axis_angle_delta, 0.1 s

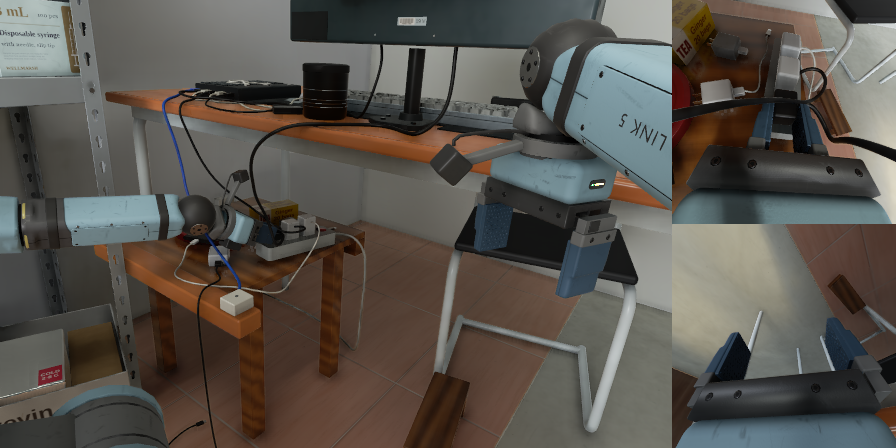R 605 30 264, 0 0 -100, 0 100 0, 94. L 523 640 68, 86 28 -43, 31 -95 1, 26. Camera 257 -249 444, 41 84 -36, 90 -43 4

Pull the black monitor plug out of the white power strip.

right position: 0.0 0.0 0.0
left position: 0.5 0.2 0.5; rotation: -0.29 0.96 0.00 10.1; gripper: 0.0
